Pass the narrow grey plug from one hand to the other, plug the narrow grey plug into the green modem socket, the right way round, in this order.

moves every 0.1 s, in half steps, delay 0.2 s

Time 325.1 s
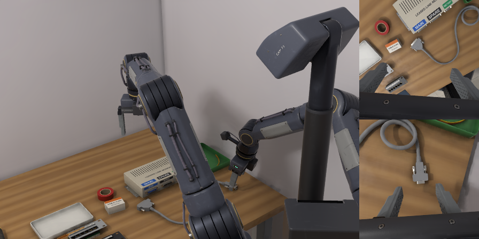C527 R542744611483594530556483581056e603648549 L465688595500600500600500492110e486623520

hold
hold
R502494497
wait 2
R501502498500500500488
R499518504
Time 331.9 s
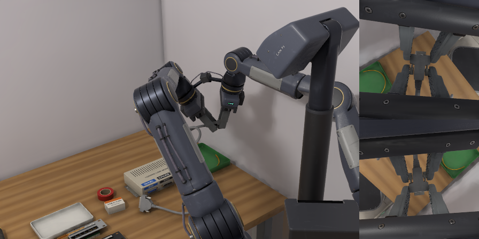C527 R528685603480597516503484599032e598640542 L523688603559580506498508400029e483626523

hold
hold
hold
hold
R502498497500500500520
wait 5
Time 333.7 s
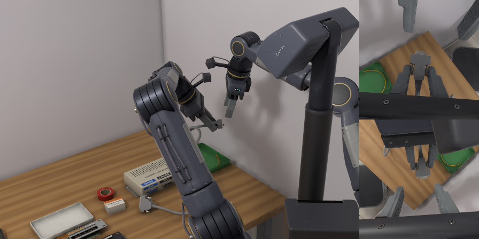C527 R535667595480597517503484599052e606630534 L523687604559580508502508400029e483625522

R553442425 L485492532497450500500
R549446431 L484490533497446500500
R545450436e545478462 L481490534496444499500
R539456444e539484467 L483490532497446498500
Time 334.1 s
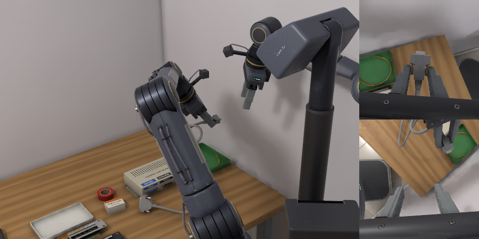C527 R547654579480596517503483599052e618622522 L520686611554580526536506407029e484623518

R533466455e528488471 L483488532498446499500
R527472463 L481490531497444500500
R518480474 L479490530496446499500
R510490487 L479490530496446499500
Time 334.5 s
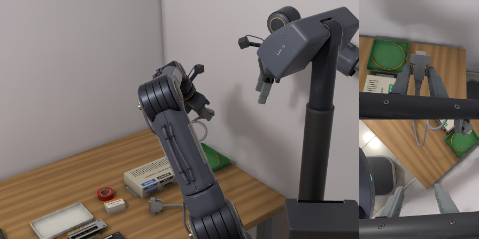C527 R554645568480597517503484599052e625618515 L515684618540581543570503429029e487621516

L479490530497444500500
R501500498 L481490528497446500500
L479490527496446499500
L479494524496446499500
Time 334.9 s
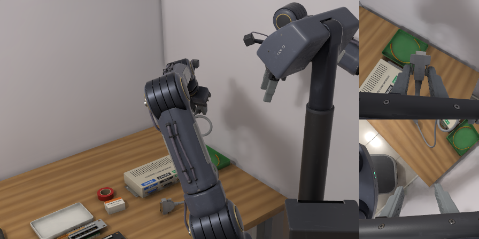C527 R556644566480597516503484599052e626618514 L511683625520582554593501463029e492619517

L480506520498446499500
L481526511498446499500
L486550499497450498500
L491576485496460499500
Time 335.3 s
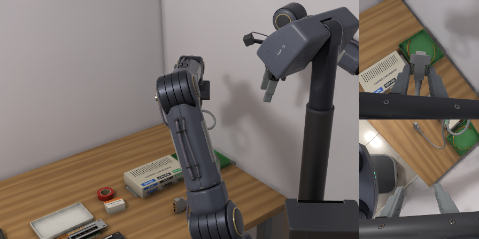C527 R556644566480597516503484599052e626618514 L506683630498583556600500503029e499619522

L493596474496468499500
L496598469498476499500
L499598466498478499500
L500596467498480499500
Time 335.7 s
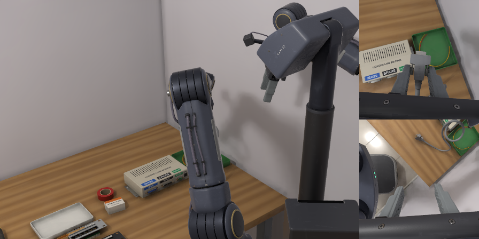C527 R556644566480597516503484599052e626618514 L503701627483585551595500532029e506620527

L499598469498480499500
L498594470498480499500
L497598468497480498500
L499594469498480499500
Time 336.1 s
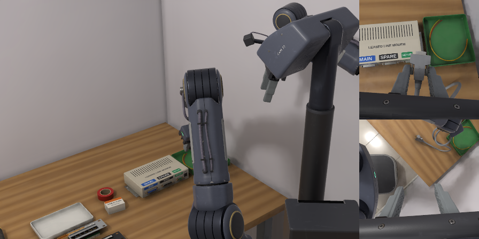C527 R556644566480597516503484599052e626618514 L503723621477585546589500546029e516624534

L500590474500482500500
L500580484500490500500
L499568492498494499500
L498556496
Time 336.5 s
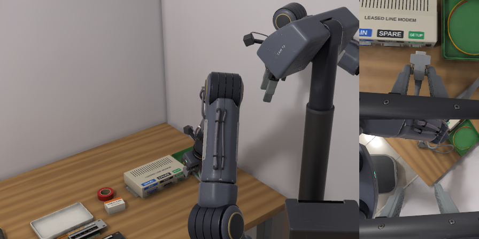C527 R556644566480597516503484599052e626618514 L502744615471586542582500557029e529633545

L498532499
L500512497
L501500498
hold
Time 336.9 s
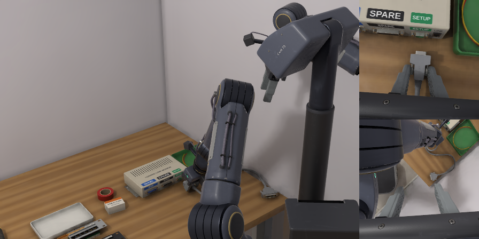C527 R556644566480597516503484599052e626618514 L502755615471587541581500559029e533639550

hold
hold
L492496504
L483494509500498503500
L485494509
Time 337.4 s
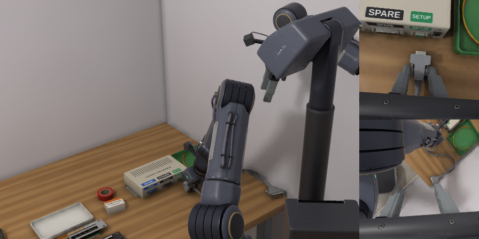C527 R556644566480597516503484599052e626618514 L501754615471587541581500559029e533638550

L493496509
L493498509
L493498509
L493498509
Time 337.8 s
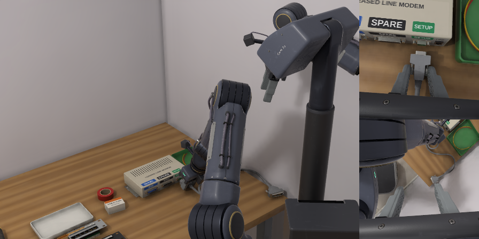C527 R556644566480597516503484599052e626618514 L499754618469586540580501559029e530639551

L494498508
L494498508
L493496509
L491498511
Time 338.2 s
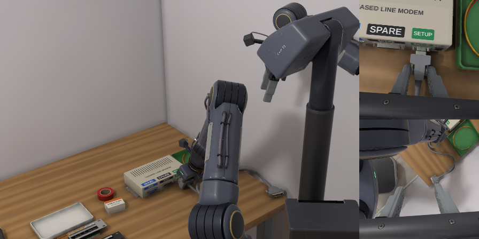C527 R556644566480597516503484599052e626618514 L497754620470586540580501559029e528640552

L489498514
L486498517
L487498520
L488496516
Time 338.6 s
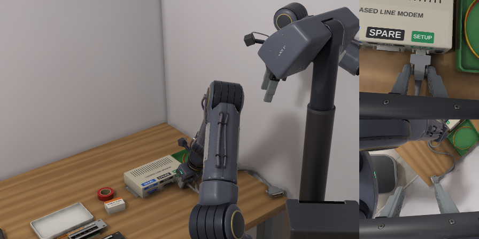C527 R556644566480597516503484599052e626618514 L496754621470587539580501559029e525640553

hold
hold
L493498509
L498498503
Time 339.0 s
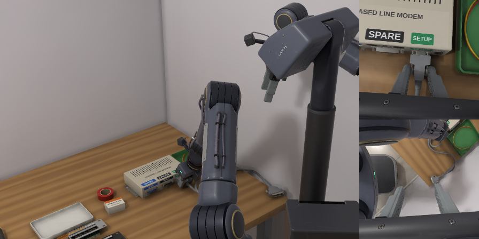C527 R556644566480597516503484599052e626618514 L496754621470587539581501559029e524640553

L501496498
L504496495
hold
hold
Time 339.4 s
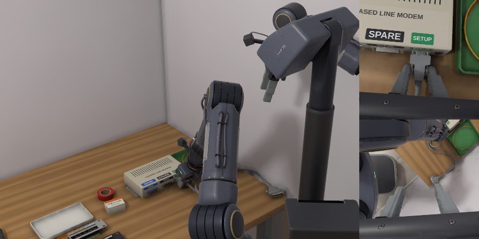C527 R556644566480597516503484599052e626618514 L496754621470586540580501559029e527640553

L502496494
hold
hold
L504496495500498500500
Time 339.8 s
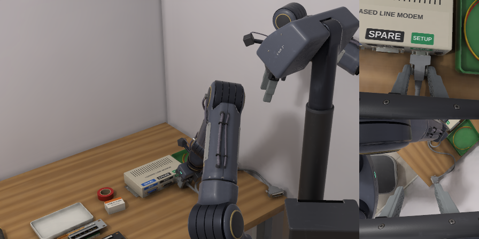C527 R556644566480597516503484599052e626618514 L496754621470586541581500559029e527640553

L504496495498498499529
hold
hold
hold
hold
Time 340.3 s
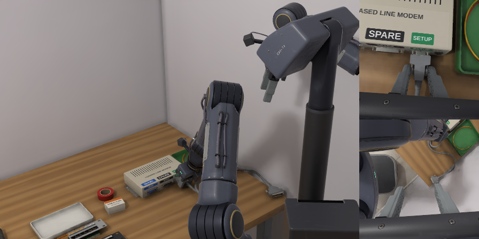C527 R556644566480597516503484599052e626618514 L496754621470587540580500560029e526640553

hold
hold
hold
L501494496
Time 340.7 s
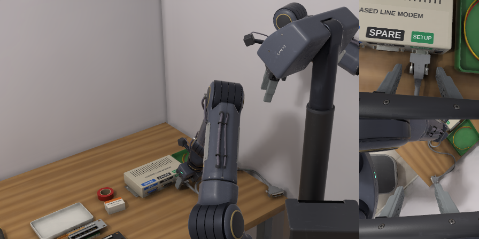C527 R556644566480597516503484599052e626618514 L497754621470587540580500560058e527640552

L507476488
L514454478
L518430474
L520416475
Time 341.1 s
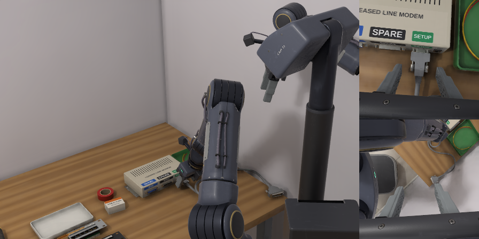C527 R556644566480597516503484599052e626618514 L498749618470587540580500560058e527636548

L516418480
L511424483
L507436488
L506452492e479480468
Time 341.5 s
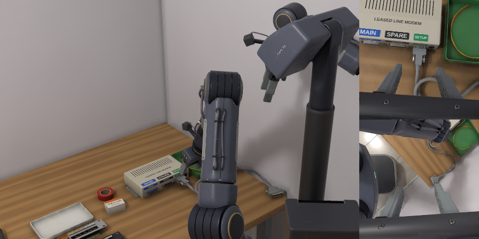C527 R556644566480597516503484599052e626618514 L502732614470587540580500560058e523625536

L504474495e487492485
L501490498e495498496
hold
hold
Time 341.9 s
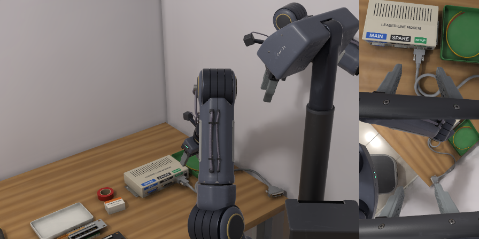C527 R556644566480597516503484599052e626618514 L502725613470587540580500560058e520622531

hold
hold
hold
hold
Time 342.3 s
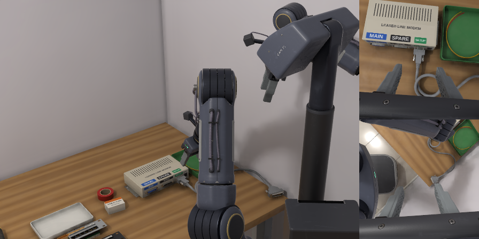C527 R556644566480597516503484599052e626618514 L502725613470587540580500560058e520622531

hold
hold
hold
hold
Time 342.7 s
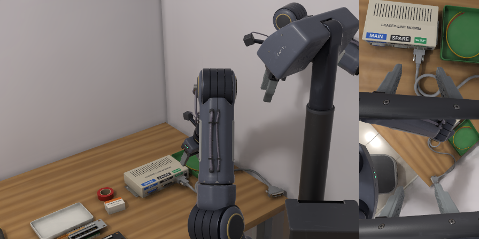C527 R556644566480597516503484599052e626618514 L502725613470587540580500560058e520622531

done
